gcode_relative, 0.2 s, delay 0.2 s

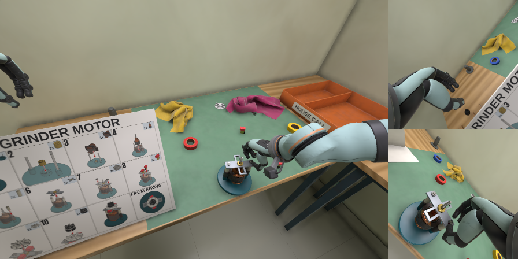R 449 -219 93, 0 0 -100, 95 30 0, 9, tips 15 24 91, 14 55 92, 5 37 62. L 484 307 327, 0 0 -100, -99 -12 0, 23, tips 13 -22 104, 20 -57 105, 5 -57 106. Base. Camera 175 -9 506, 72 -8 -69, -10 -100 2

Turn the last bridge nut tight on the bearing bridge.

T1 G91 G1 X0.0 Y0.0 Z0.0 A0.0 B0.0 C0.0 S4.6
T1 M100 (thumb) 0.0 5.4 -0.4
T1 M100 (index) 0.9 -5.0 -0.6
T2 G91 G1 X0.0 Y0.0 Z0.0 A0.0 B0.0 C0.0 S22.6
